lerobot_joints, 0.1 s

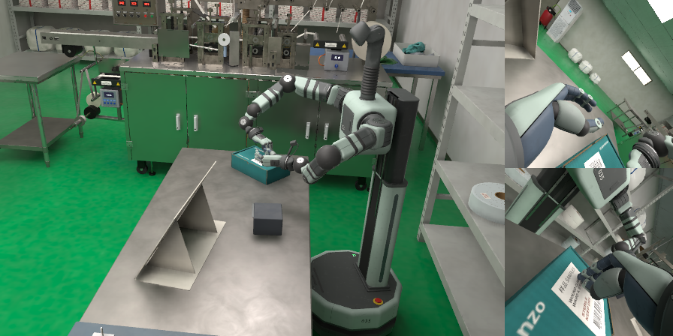R joints 103 33 46 77 27 -75 -147, 442 -147 888, -23 29 -93, -55 75 37, 0, tips 12 40 100, 21 43 106, 3 41 104, -10 42 102. L joints 89 38 41 120 -59 36 -16, 506 17 990, 32 -95 8, -94 -30 18, 22, tips 13 -22 104, 20 -57 105, 5 -57 105, -8 -34 56. Torso joints 716. Base. Camera 797 1860 1814, -12 -89 -44, -99 12 3
{"right_j1.pos": 102.9, "right_j2.pos": 33.1, "right_j3.pos": 45.8, "right_j4.pos": 76.9, "right_j5.pos": 26.8, "right_j6.pos": -75.0, "right_j7.pos": -147.0, "right_grip.pos": 0, "right_thumb_x.pos": 12.2, "right_thumb_y.pos": 39.8, "right_thumb_z.pos": 99.5, "right_index_x.pos": 20.9, "right_index_y.pos": 43.4, "right_index_z.pos": 106.0, "right_middle_x.pos": 3.4, "right_middle_y.pos": 40.8, "right_middle_z.pos": 104.2, "right_ring_x.pos": -10.4, "right_ring_y.pos": 42.1, "right_ring_z.pos": 102.3, "left_j1.pos": 88.9, "left_j2.pos": 37.6, "left_j3.pos": 41.4, "left_j4.pos": 120.0, "left_j5.pos": -59.1, "left_j6.pos": 35.5, "left_j7.pos": -16.0, "left_grip.pos": 27, "left_thumb_x.pos": 12.8, "left_thumb_y.pos": -22.4, "left_thumb_z.pos": 104.1, "left_index_x.pos": 20.2, "left_index_y.pos": -56.9, "left_index_z.pos": 105.0, "left_middle_x.pos": 5.4, "left_middle_y.pos": -56.7, "left_middle_z.pos": 105.1, "left_ring_x.pos": -8.5, "left_ring_y.pos": -34.0, "left_ring_z.pos": 55.6, "t1.pos": 716.1, "forward.pos": 0.0, "left.pos": 0.0, "turn_left.pos": 0.0}

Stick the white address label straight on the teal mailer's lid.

{"right_j1.pos": 101.6, "right_j2.pos": 30.3, "right_j3.pos": 46.7, "right_j4.pos": 72.7, "right_j5.pos": 26.1, "right_j6.pos": -76.7, "right_j7.pos": -145.8, "right_grip.pos": 0, "right_thumb_x.pos": 10.0, "right_thumb_y.pos": 38.4, "right_thumb_z.pos": 100.3, "right_index_x.pos": 21.1, "right_index_y.pos": 44.3, "right_index_z.pos": 106.6, "right_middle_x.pos": 3.5, "right_middle_y.pos": 41.0, "right_middle_z.pos": 104.4, "right_ring_x.pos": -10.1, "right_ring_y.pos": 42.4, "right_ring_z.pos": 102.3, "left_j1.pos": 88.9, "left_j2.pos": 37.7, "left_j3.pos": 41.4, "left_j4.pos": 120.0, "left_j5.pos": -59.1, "left_j6.pos": 35.5, "left_j7.pos": -16.1, "left_grip.pos": 27, "left_thumb_x.pos": 12.8, "left_thumb_y.pos": -22.7, "left_thumb_z.pos": 104.1, "left_index_x.pos": 20.2, "left_index_y.pos": -56.9, "left_index_z.pos": 105.0, "left_middle_x.pos": 5.4, "left_middle_y.pos": -56.6, "left_middle_z.pos": 105.1, "left_ring_x.pos": -8.4, "left_ring_y.pos": -34.0, "left_ring_z.pos": 55.7, "t1.pos": 716.2, "forward.pos": 0.2, "left.pos": 0.1, "turn_left.pos": 0.0}
